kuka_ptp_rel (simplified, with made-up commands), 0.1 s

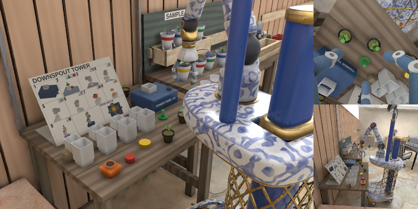R joints 2 22 -2 131 2 27 -124, 395 -17 211, -1 0 -100, -49 87 1, 76, tips 0 -52 147, 37 22 147, -37 22 147. Torso joints 575. Base. Camera -640 733 710, 78 -44 -45, -49 -87 0

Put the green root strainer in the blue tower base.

PTP_REL {A1 -1.55, A2 3.35, A3 0.61, A4 -1.61, A5 -0.82, A6 -1.84, A7 0.45}
GRIP(56.0)
SET_thumb({thumb_x 0.0, thumb_y 3.9, thumb_z 0.0})
SET_index({index_x -3.4, index_y -1.7, index_z 0.0})
SET_middle({middle_x 3.4, middle_y -1.7, middle_z 0.0})
